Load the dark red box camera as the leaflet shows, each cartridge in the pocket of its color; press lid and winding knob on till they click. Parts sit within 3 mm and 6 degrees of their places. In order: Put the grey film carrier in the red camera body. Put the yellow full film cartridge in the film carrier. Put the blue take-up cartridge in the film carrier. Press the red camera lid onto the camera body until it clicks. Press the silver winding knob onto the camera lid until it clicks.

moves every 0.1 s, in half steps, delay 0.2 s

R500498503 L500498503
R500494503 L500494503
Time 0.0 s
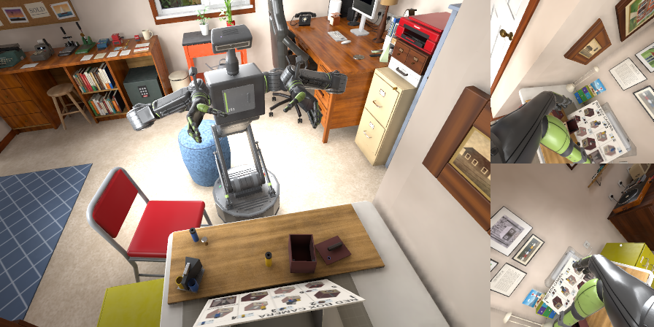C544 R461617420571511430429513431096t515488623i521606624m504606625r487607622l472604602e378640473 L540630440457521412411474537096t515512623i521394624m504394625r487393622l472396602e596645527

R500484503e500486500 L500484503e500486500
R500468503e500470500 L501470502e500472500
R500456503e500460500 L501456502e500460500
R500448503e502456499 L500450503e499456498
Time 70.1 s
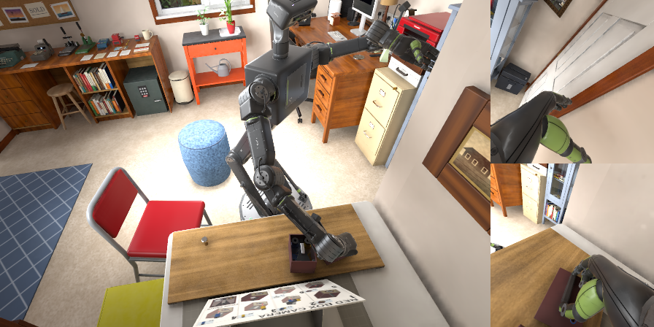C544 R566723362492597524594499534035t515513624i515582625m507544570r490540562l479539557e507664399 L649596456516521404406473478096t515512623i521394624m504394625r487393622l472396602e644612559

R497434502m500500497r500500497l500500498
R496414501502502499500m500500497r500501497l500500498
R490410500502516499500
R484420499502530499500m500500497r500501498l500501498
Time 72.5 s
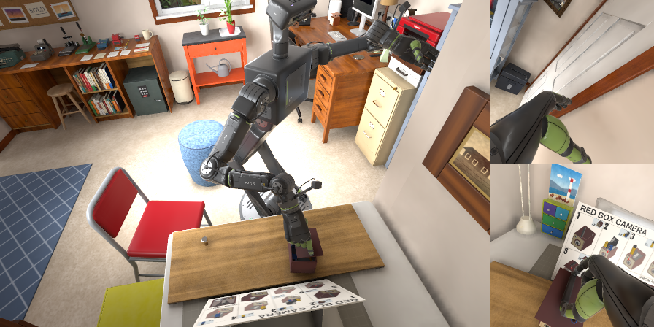C544 R535695351533594494496495400035t515514624i515583625m507545563r490542556l478542551e456670418 L649596456516521404406473478096t515512623i521394624m504394625r487393622l472396602e644612559

R497508502
R500504503
hold
hold
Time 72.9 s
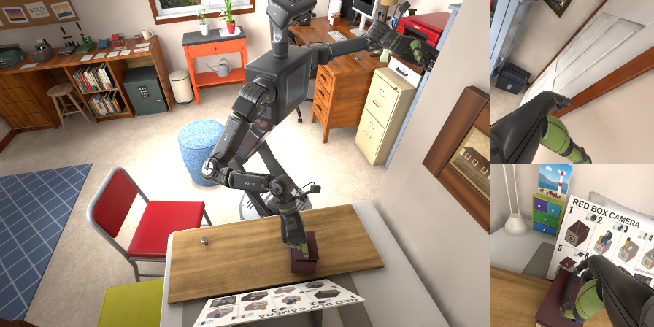C544 R534698351532594494494496400035t515514624i515583625m507545563r490542556l478542551e456671420 L649596455516521404406473478096t515512623i521394624m504394625r487393622l472396602e644612559

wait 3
R498502501500502503500
R498506501499502506500
R500508503
R500506503
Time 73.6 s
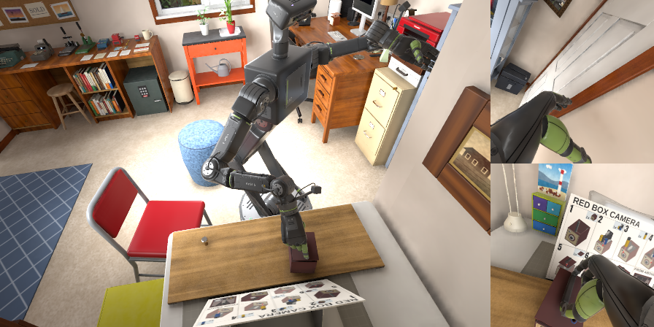C544 R534699350530595494493495400035t515514624i515583625m507545563r490542556l478542551e457671419 L649596456516521404406474478096t515512623i521394624m504394625r487393622l472396602e644612559

R495502504
R492500506
R494498509
R497498510
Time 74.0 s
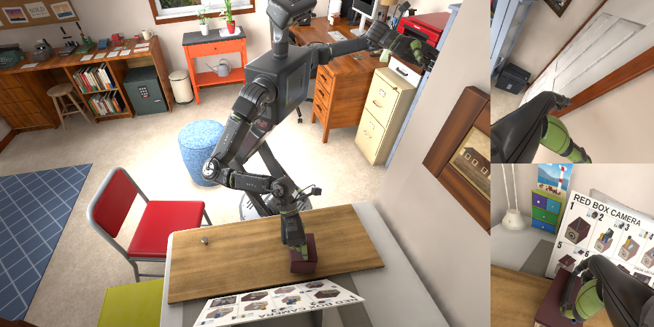C544 R533700351530595493493495400035t515514624i515583625m507545563r490542556l478542551e456672420 L649596455516521404406473478096t515512623i521394624m504394625r487393622l472396602e644612559

R497500507501500502500
R501502504502500503500
R501504502504500505500
R503504500505500506500
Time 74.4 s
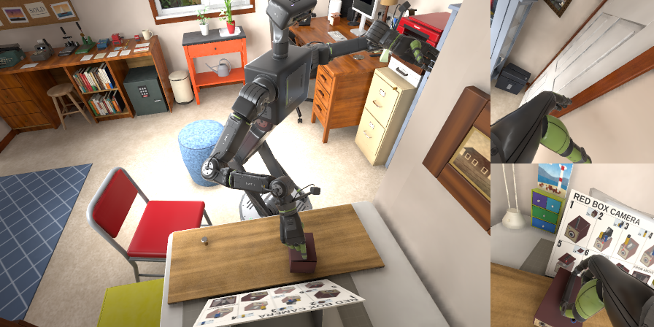C544 R533701351529596494493496400035t515514624i515583625m507545563r490542556l478542551e456672420 L649596455516521404406473478096t515512623i521394624m504394625r487393622l472396602e644612559

R503502500506500505500
R503504500504500505500
R500502500
hold
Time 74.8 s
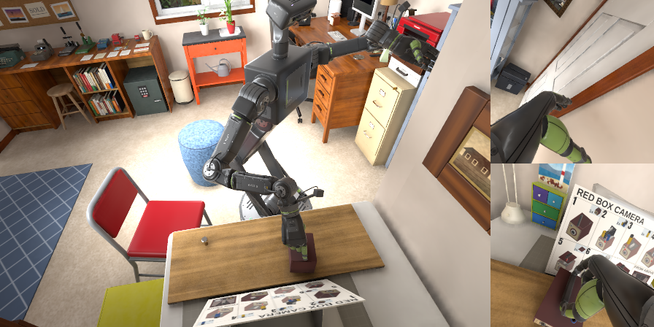C544 R533702351525597498493499400035t515514624i515583625m507545563r490542556l478542551e458671417 L649596456516521404406474478096t515512623i521394624m504394625r487393622l472396602e644612559

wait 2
R498510501
R500520503
R500528503
R500534503
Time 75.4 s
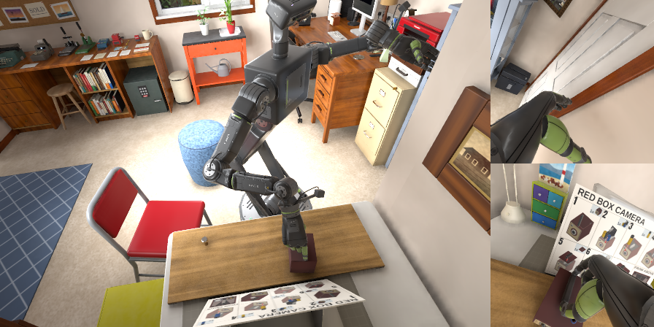C544 R533702351525597497493499400035t515514624i515583625m507545563r490542556l478542551e458671418 L649596456516521404406473478096t515512623i521394624m504394625r487393622l472396602e644612559

R500540503
R500546503e498510511
R500548503
hold
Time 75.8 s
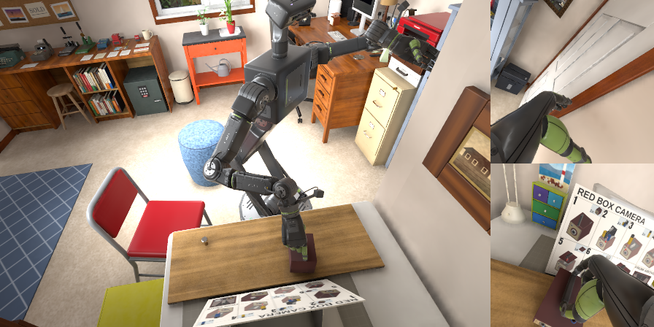C544 R533702351526597497494499400035t515513624i515583625m507545563r490542556l478542551e458671417 L649596457516520403406473479096t515512623i521394624m504394625r487393622l472396602e644612558

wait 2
R500536503
R500524503
R500514503
R500502503
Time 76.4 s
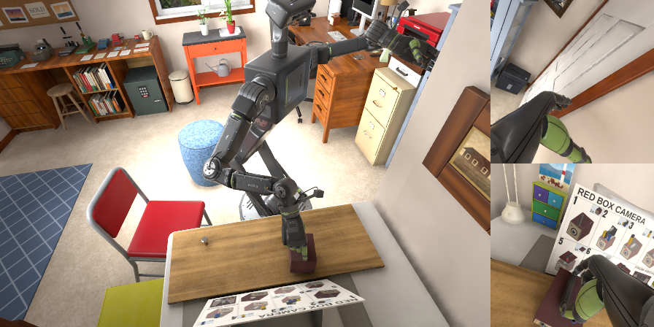C544 R533702351525597498494499400035t516513624i515583625m507545563r490542556l478542551e458670417 L649596457516520403406473478096t515512623i521394624m504394625r487393622l472396602e644612558

R500496503
R500492503
hold
R500492503
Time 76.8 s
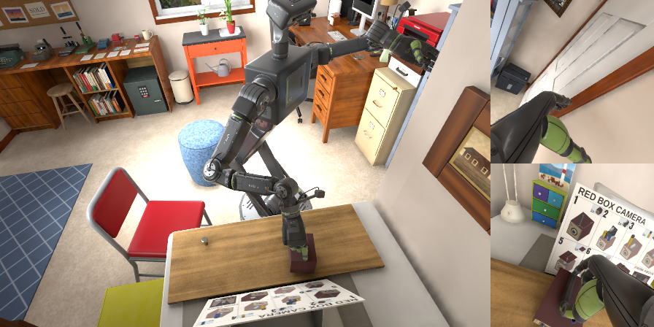C544 R533702351524597498493500400035t515514624i515583625m507545563r490542556l478542551e458670417 L649596455516521404406473478096t515512623i521394624m504394625r487393622l472396602e644612559

hold
R500492503
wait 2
R500490503
R500488503
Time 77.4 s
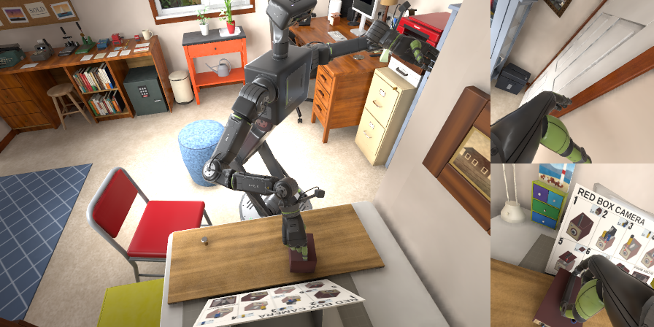C544 R533702351524597498493499400035t515514624i515583625m507545563r490542556l478542551e458670417 L649596455516521404406474478096t515512623i521394624m504394625r487393622l472396602e644612559

R500488503
hold
hold
hold
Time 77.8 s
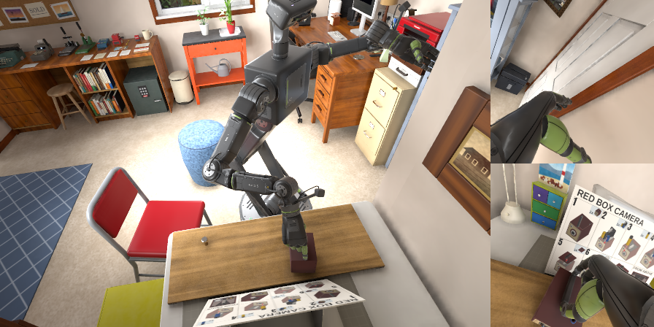C544 R533701351525597497493499400035t515514624i515583625m507545563r490542556l478542551e458670417 L649596455516521404406474478096t515512623i521394624m504394625r487393622l472396602e644612559

R500500503
R500506503
R500504503
hold
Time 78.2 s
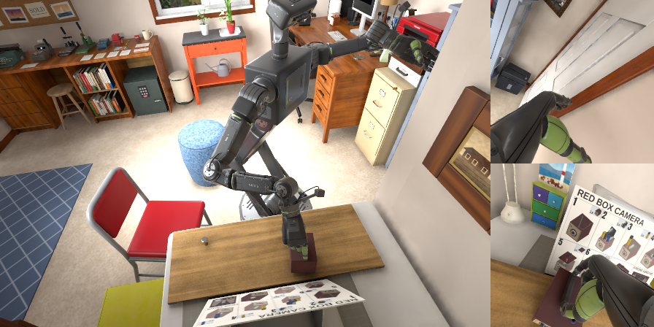C544 R533702351525597497493499400035t515514624i515583625m507545563r490542556l478542551e458671417 L649596455516521404406474478096t515512623i521394624m504394625r487393622l472396602e644612559

hold
R498500504t501514499i501485499r500501500
Rt500505500i500495500
Rt500499500i500501500r500499500
Rt500497500i500503500r500499500
Rt500495500i500504500
R500494503t499491500i500505500m500499505r500500503l501498502
R497480502t498490500i500502500m500499506r500499504l501497503
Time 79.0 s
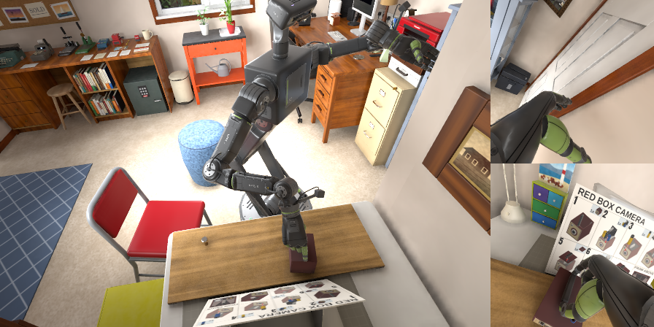C544 R533702351525597498493499400038t516513624i515586626m507545563r490541556l478542551e458671417 L649596456516521404406473478096t515512623i521394624m504394625r487393622l472396602e644612559

R490466503499502498500t499494500i501499500m500500506r500499507l500498505
R459476512499506496500t500499500m500500506
R425494522500510493500t500502500i500499500m500500505r500500504l501500503
R399506531501516487500r500500502l501500502
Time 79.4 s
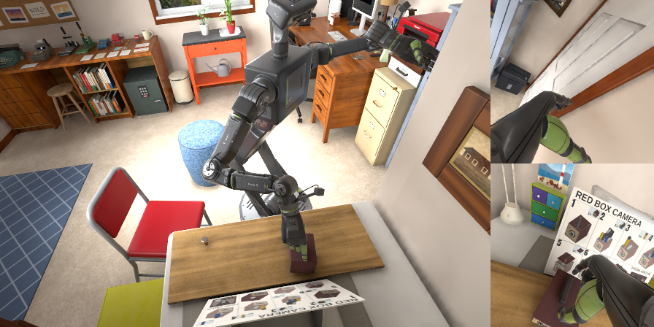C544 R531698351525597497492499400048t515503624i515588626m507544569r490540562l478539555e455669419 L649596455516521404406473478096t515512623i521394624m504394625r487393622l472396602e644612559

R386508533498522484500r500500502
R381510534495524484500m500500501l500500502
R383512533494526482500
R383512533493530480500e475512625
